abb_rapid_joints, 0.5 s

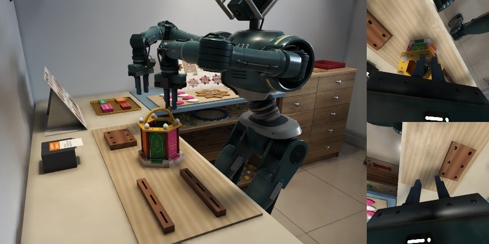R joints 122 59 -118 115 -75 84 111, 404 -266 992, -1 0 -100, 87 50 -1, 34. L joints 100 10 -93 102 100 -87 -48, 363 -38 978, 0 1 -100, -64 77 1, 17. Torso joints 369. Base. Camera 754 944 1294, -39 -86 -34, -91 41 -1
T_ROB_R: MoveAbsJ [121.7,59.2,-117.6,115.1,-75.4,84.1,111.3], vmax, fine, tool0;
T_ROB_R: g_MoveTo 34.1;
T_ROB_L: MoveAbsJ [100.3,9.6,-92.6,102.2,99.8,-87.5,-48.3], vmax, fine, tool0;
T_ROB_L: g_MoveTo 16.9;
Set_torso [368.8];
Set_base [0.0,0.0,0.0];

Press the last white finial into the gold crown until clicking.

T_ROB_L: MoveAbsJ [98.7,9.5,-93.8,102.5,97.8,-86.1,-48.1], vmax, fine, tool0;
T_ROB_L: g_MoveTo 0.0;
